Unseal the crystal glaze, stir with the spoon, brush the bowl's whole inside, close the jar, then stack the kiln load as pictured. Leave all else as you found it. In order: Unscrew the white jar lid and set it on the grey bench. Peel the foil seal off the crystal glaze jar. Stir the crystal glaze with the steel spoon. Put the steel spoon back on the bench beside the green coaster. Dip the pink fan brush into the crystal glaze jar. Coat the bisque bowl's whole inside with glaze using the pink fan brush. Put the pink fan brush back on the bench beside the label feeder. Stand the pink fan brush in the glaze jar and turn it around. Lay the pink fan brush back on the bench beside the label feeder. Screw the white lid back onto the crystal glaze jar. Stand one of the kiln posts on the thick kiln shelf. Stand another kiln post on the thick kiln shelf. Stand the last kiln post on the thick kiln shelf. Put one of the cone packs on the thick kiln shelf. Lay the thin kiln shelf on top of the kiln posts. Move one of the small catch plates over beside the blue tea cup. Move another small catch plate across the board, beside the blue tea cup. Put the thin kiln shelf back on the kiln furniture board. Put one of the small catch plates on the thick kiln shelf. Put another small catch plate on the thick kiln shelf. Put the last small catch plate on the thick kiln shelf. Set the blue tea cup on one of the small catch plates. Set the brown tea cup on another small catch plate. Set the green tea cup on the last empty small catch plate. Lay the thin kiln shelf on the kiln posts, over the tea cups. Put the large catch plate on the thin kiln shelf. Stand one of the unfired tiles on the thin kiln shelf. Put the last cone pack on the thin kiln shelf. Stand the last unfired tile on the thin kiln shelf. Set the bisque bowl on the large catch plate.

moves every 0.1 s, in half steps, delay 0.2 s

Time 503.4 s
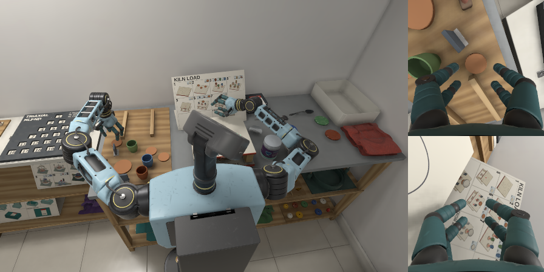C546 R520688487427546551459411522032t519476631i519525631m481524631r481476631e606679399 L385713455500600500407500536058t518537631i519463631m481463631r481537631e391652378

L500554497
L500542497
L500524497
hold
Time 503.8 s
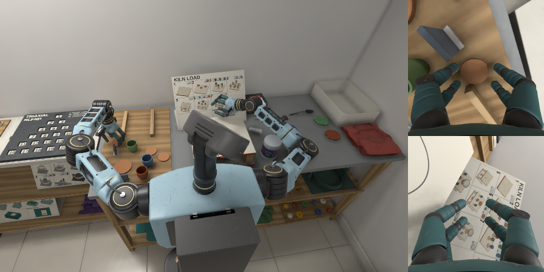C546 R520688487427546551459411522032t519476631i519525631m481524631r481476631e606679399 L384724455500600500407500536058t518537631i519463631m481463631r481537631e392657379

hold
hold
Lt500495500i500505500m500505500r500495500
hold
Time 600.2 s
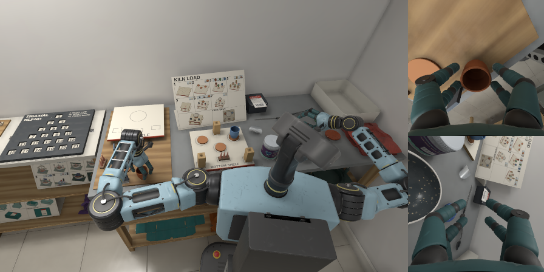C546 R625685457442550565467413537032t518476631i519524631m481525631r481476631e679674349 L430717402500600499581500441055t519535631i519464631m481465631r481536631e430660325

hold
hold
Lt499495500i500505500m500505500r500495500
hold
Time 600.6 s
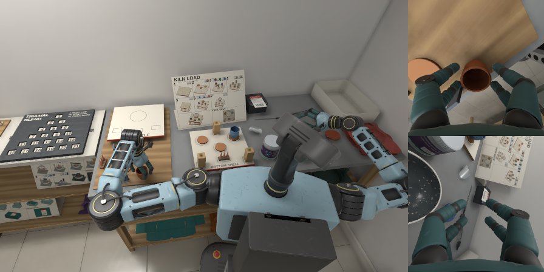C546 R625685457442550565467413537032t518476631i519524631m481525631r481476631e679674349 L431717402500600500581500441055t519535631i519464631m481465631r481536631e430660325

Lm500505500
Lt500495500i500505500m500505500r500495500
Li500505500m500505500r500495500
Lt500496500i500505500m500505500
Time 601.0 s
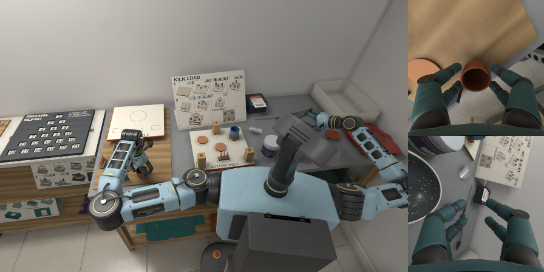C546 R625685457442550565467413537032t518476631i519524631m481525631r481476631e679674349 L431717402500600500581500441046t518531631i519468631m481469631r481532631e430660325

Lt500496500i500505500m500505500r500495500
Lt500496500i500505500m500505500r500495500
Lt500496500i500505500m500505500
Lt500501500i500500501m500499500r500495500
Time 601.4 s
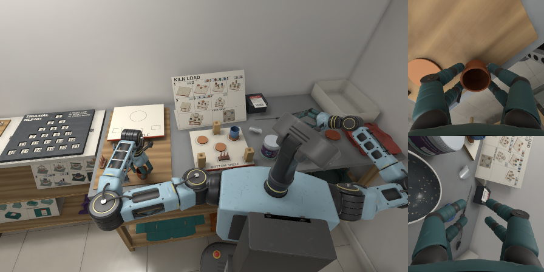C546 R625685457442550565467413537032t518476631i519524631m481525631r481476631e679674349 L431717402500600500581500441036t518526631i519474631m481474631r481527631e430660325

Lt500498500i500504499m500504499r500497499
Lt500494499i500510498m500510498r500492498
L501500499t500491498i500514496m500514496r500488496
Lt500494498i500510497m500511497r500490497
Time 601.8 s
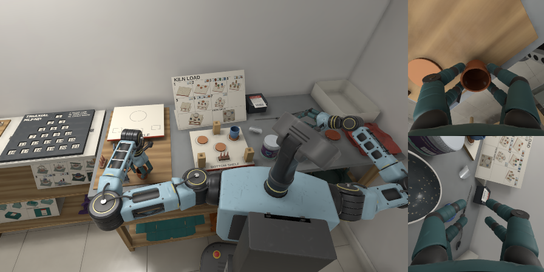C546 R625685457442550565467413537032t518476631i519524631m481525631r481476631e679674349 L431717402500600500581500441034t518525631i519475631m481475631r481524631e430660325

L501494499
L501486499
L500470497e500506500
L500452497e499510501
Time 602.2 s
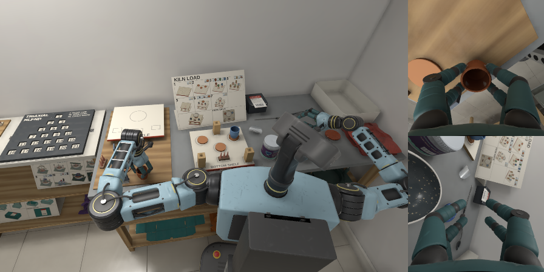C546 R625685457442550565467413537032t518476631i519524631m481525631r481476631e679674349 L431717402500600500581500441032t519524630i519476631m481476631r481524631e430660325

L500450497e499506504
L501466499t500493499i500511497m500511497r500489497
Lt500492498i500512496m500512496r500487496
Lt500491498i500514496m500514496r500486496
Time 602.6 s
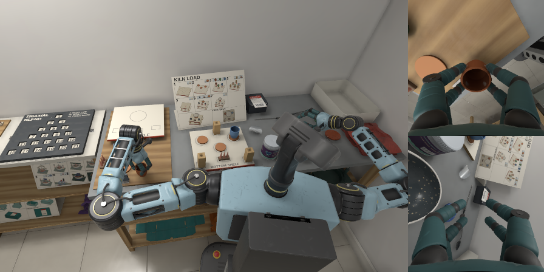C546 R625685457442550565467413537032t518476631i519524631m481525631r481476631e679674349 L431709402500600500581500441032t519524630i519476631m481476631r481524631e430661325

hold
hold
hold
hold
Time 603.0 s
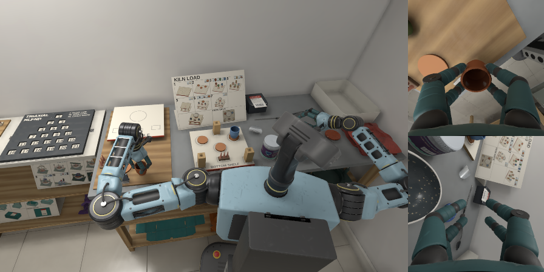C546 R625685457442550565467413537032t518476631i519524631m481525631r481476631e679674349 L431708402500600500581500441031t519524630i519476631m481477631r481523631e430661326

hold
hold
L535490526500506500500
L570482557500512500500
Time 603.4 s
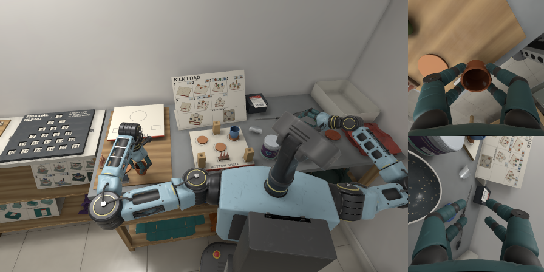C546 R625685457442550565467413537032t518476631i519524631m481525631r481476631e679674349 L431708402500600500581500441031t519524630i519476631m481477631r481523631e430661326

L596480578500518500500
L601486582501522499500
L601490582501522499500
L601492582501524499500
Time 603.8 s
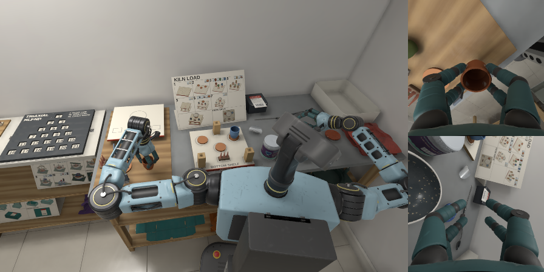C546 R625685457442550565467413537032t518476631i519524631m481525631r481476631e679674349 L443706412500600499576500435031t519524630i519476631m481477631r481523631e427660341

L601494582501524499500
L601496582503524500500
L601498582503522500500
L601500582503524500500
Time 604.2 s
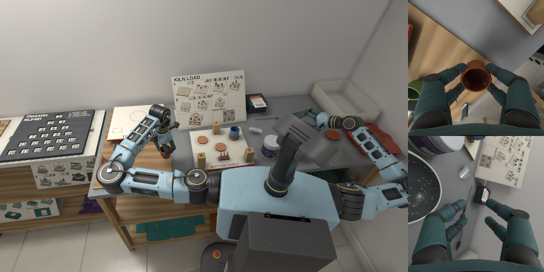C546 R625685457442550565467413537032t518476631i519524631m481525631r481476631e679673349 L463705429500600499564499423031t519524630i519476631m481477631r481523631e428661363

L604502582501524499500
L602502584501524499500
L601504582503524500500e570500605
L599508581503522500500e576498595
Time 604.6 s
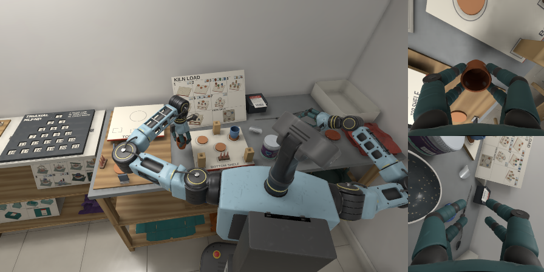C546 R625685457442550565467413537032t518476631i519524631m481525631r481476631e679673349 L479705443500600499553499415031t519524630i519476631m481477631r481523631e437662384

L589520572503518500500e572500581
L571530558503512500500
L543534536
L518532516
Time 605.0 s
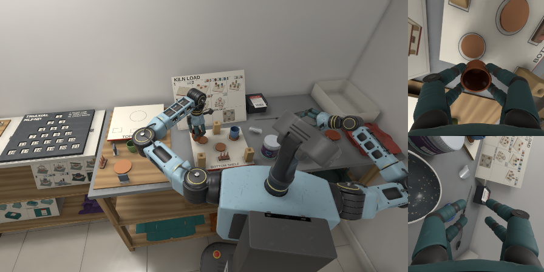C546 R626685457442550565467413537032t518476631i519524631m481525631r481476631e679674349 L497708457500600498542499409031t519524630i519476631m481477631r481523631e450663400

L500522503
L497510497
L497502497501502499500
L499500499
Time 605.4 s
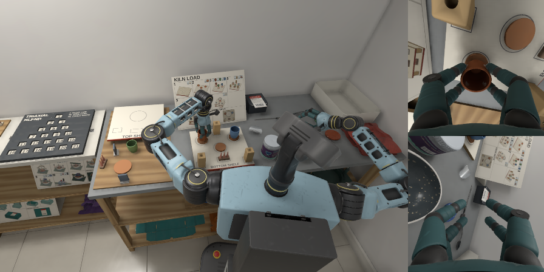C546 R626685457442550565467413537032t518476631i519524631m481525631r481476631e679674349 L501713460499600499541500409031t519524630i519476631m481477631r481523631e452664401

hold
Lt500494498i500510497m500511497r500489497
Lt500498499i500503499m500504499r500496499
Lt500501500i500499500m500499500r500501500
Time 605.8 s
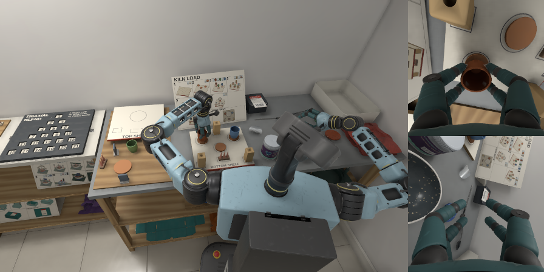C546 R626685457442550565467413537032t518476631i519524631m481525631r481476631e679674349 L501713461500600500540500408031t519524630i519476631m481477631r481523631e452664401

Lt500503500i500497500m500497500r500503500
Lt500505500i500495500m500495500r500505500
Lt500511500i500489500m500489500r500511500
hold
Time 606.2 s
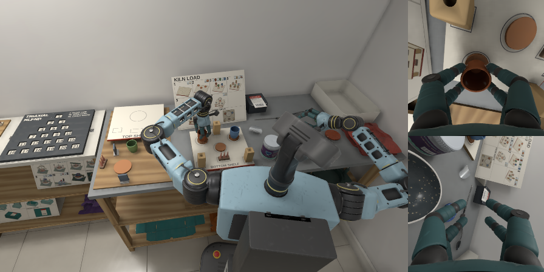C546 R626685457442550565467413537032t518476631i519524631m481525631r481476631e679674349 L501713461500600500540500408036t519526630i519474631m481474631r481526631e452664401

Lt500506500i500494500m500493500r500507500
Lr500502500
Lm500499500
L500498497
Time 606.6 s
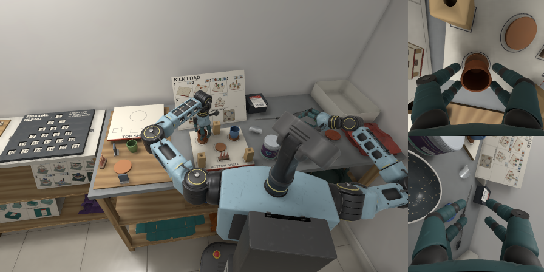C546 R626685457442550565467413537032t518476631i519524631m481525631r481476631e679674349 L501713461500600500540500408054t519535630i519465631m481465631r481535631e452664401

L500486497
L500472497
L499454499
L499444499
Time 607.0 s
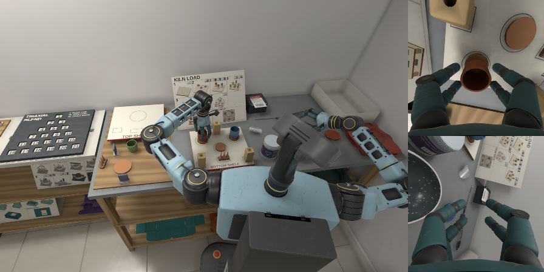C546 R626685457442550565467413537032t518476631i519524631m481525631r481476631e679674349 L501712460500600500540500408054t519535630i519465631m481465631r481535631e452663401

L499456499
hold
hold
L500498497
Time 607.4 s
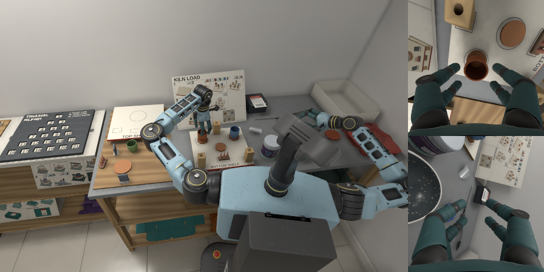C546 R626685457442550565467413537032t518476631i519524631m481525631r481476631e679674349 L500704460500600500540500408054t519535630i519465631m481465631r481535631e453661402

hold
hold
hold
hold
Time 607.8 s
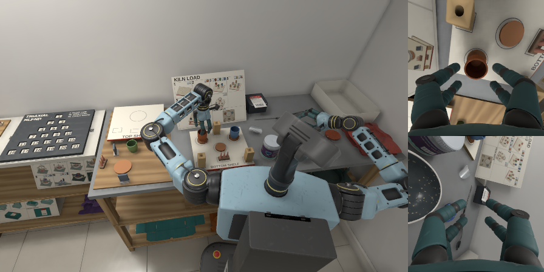C546 R626685457442550565467413537032t518476631i519524631m481525631r481476631e679674349 L501703460500600500540500408054t519535630i519465631m481465631r481535631e453661402

hold
L451488489500484500500i500499500m500499500r500501500
L403478480500466500500
L365476471500450500500
